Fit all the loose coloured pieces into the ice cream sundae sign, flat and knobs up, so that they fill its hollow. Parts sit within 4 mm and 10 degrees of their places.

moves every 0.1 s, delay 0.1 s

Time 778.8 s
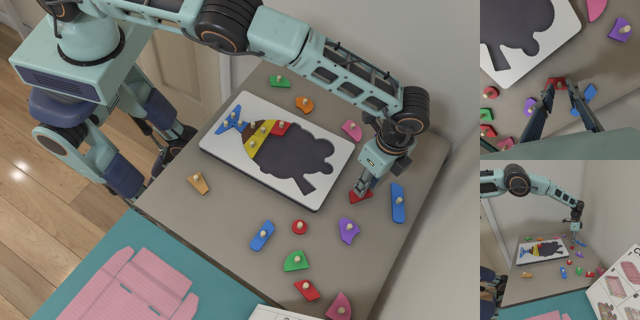C559 R574712359501600500581500558030e495611383

R500508500
R500504500
hold
R500503501500499500476
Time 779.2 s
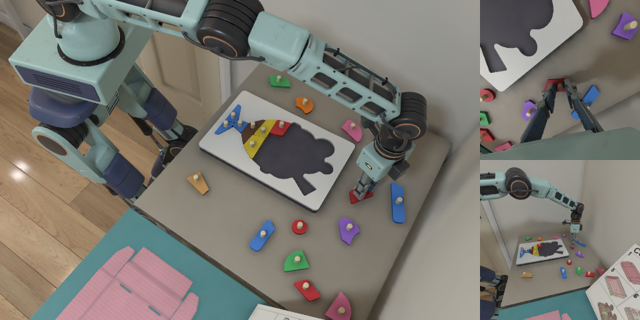C559 R574714359501600500582500558024e496612383

hold
R500503501
hold
hold
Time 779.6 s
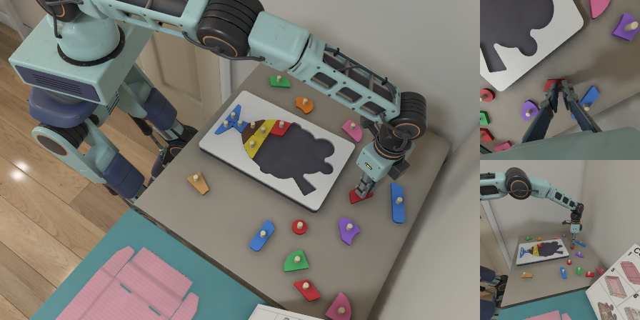C559 R574714359501600499581500558011e496612383

hold
hold
hold
R500494500
R499486500
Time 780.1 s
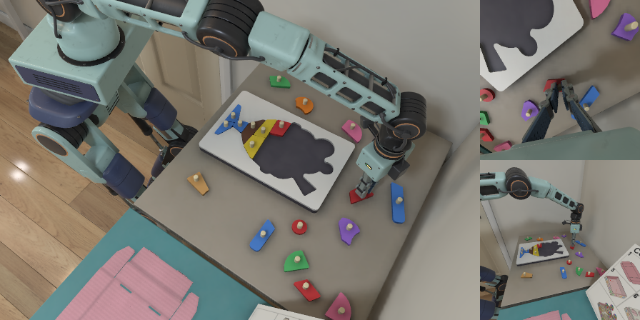C559 R574714359501600500581500558010e496611383

R498474501
R495469503500499500500
R487474509500496500500
R477484515500492500500e483459494
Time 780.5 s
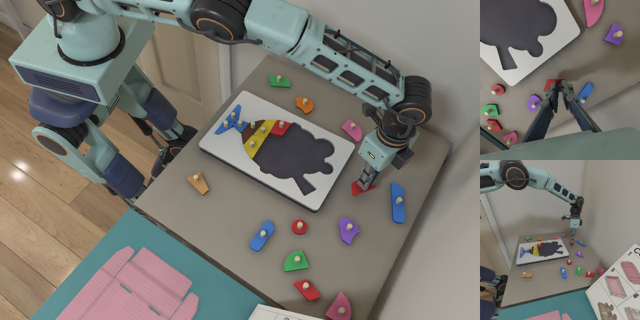C559 R572702361501600499580499561010e492599383

R466493523500488501500e479458494
R457497530501485501500
R452499533501484501500
R449500535501483501500
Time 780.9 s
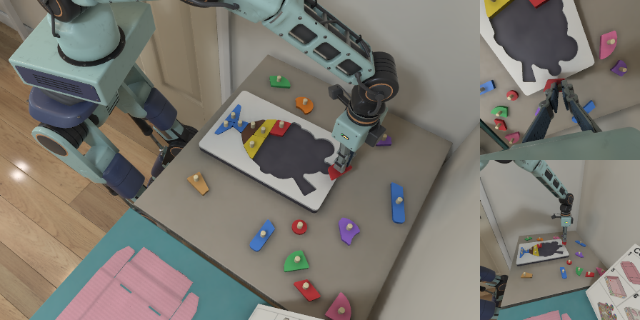C559 R555700373502600499565499576010e482579382

R447501536501482501500
R447500535501482501500
R452500533500484502500
R456502530500485502500e486481508
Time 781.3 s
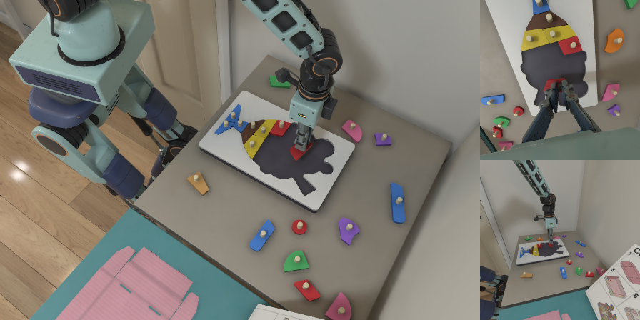C559 R533700388502600500543499590010e473565386

R465505524501488501500
R475508516501492501500
R487510509501496501500
R495511504500498501500
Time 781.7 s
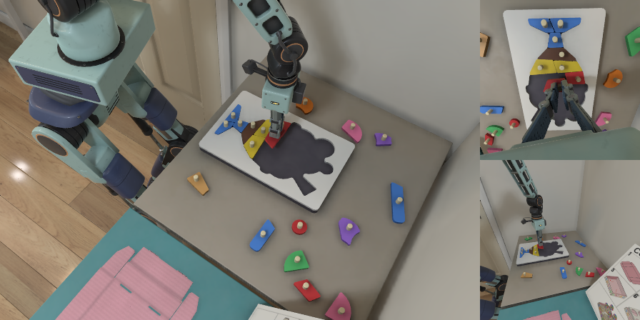C559 R522703396502600500531499595010e471561388

R499510501
R500508500
R500505500
R500503500
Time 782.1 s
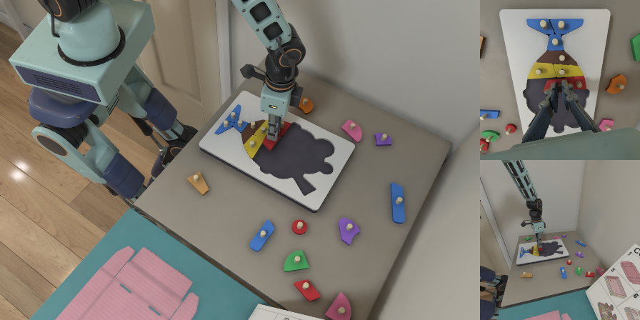C559 R522707396501600500530500595010e473563388

hold
hold
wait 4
R500502499
R500503499
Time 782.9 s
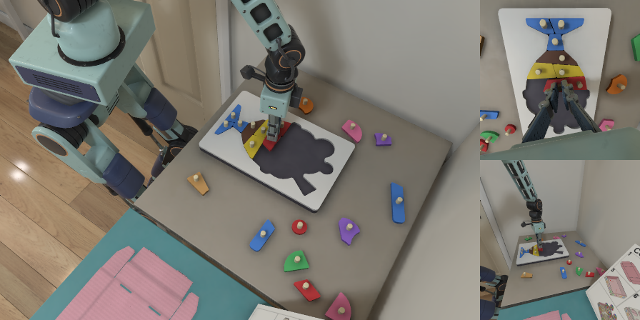C559 R522708396501600500530500595010e474564388

R500505499
R500505500
R500504501
R500503501
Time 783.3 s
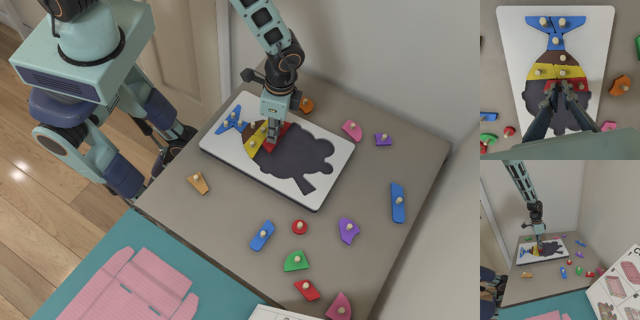C559 R521710396501600500530500595010e475565388

R500503500
hold
hold
R499500500500500500510
R499500500500500500509
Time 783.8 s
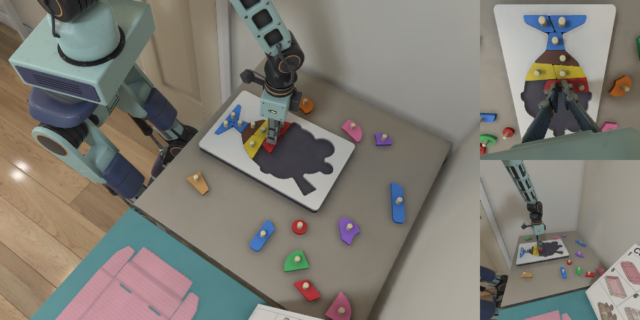C559 R521710396501600500530500595010e475565388

R500500500
hold
R500500500
R500495500
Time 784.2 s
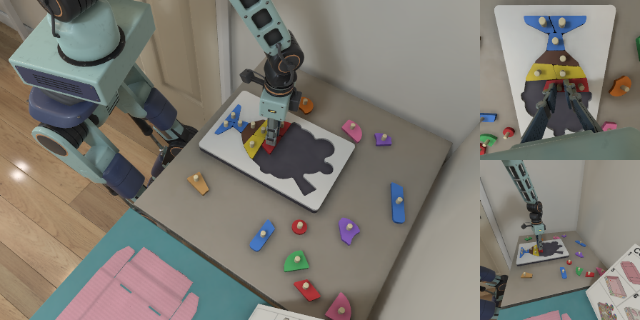C559 R521710396501600500530500595019e475565388

R500489499
R501486495
R502489489500500500510
R503494477500501500500
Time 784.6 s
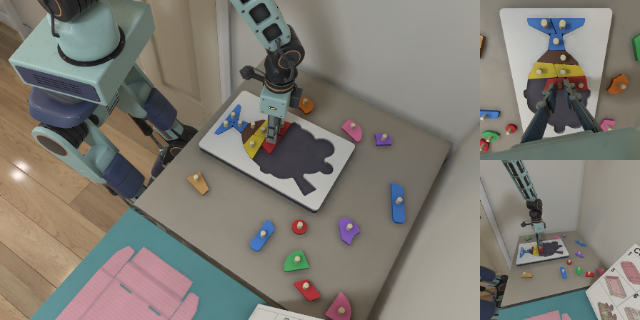C559 R521706395501600500530500595019e472563387

R505498467
R506500456
R508500448500501500500e489514469
R508500444e489516469
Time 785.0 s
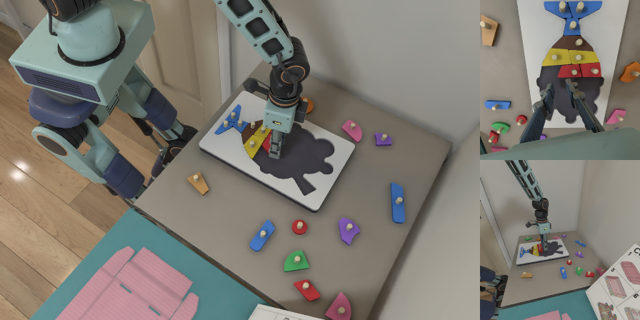C559 R524705378501600500531500595029e468567377

R508501442500501500500
R508501443
R508500441500501500500
R509500441
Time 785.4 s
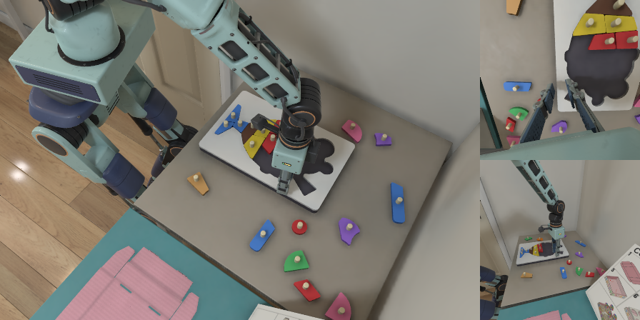C559 R527705350500600501533499594029e464575365

R509500443499501499500
R509500441499502499500
R509500443
R508500444499501500500e502534484
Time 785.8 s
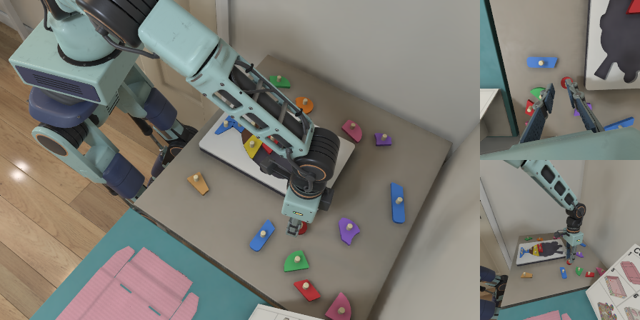C559 R530705327501600501535499594029e464588357

R508501449
R507502457
R506505469
R504507480498501499500
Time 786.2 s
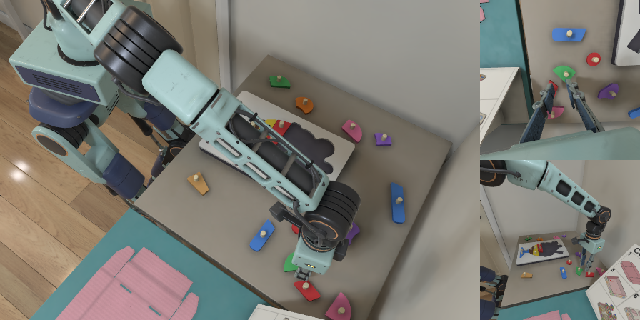C559 R532705307500600501536499593029e466603353

R502509489
R501508496499500500500
R501507499
hold
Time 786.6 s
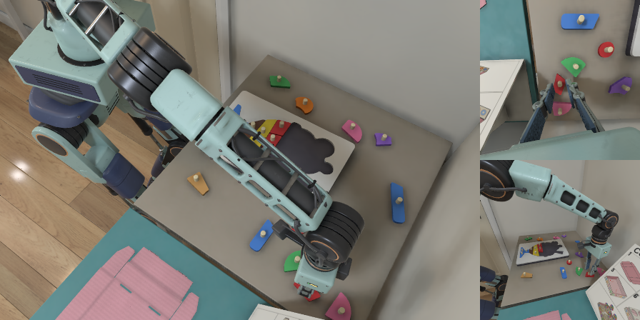C559 R533709303501600500536500593029e468607352

R500502500
hold
hold
hold
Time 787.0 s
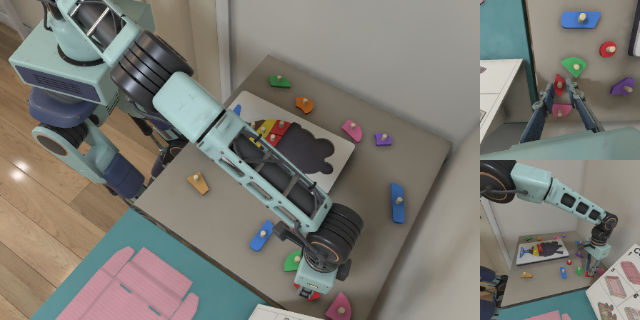C559 R533710303501600500536500593029e468607352

R501503500
R501507499
R500511499
R500511499500500500495
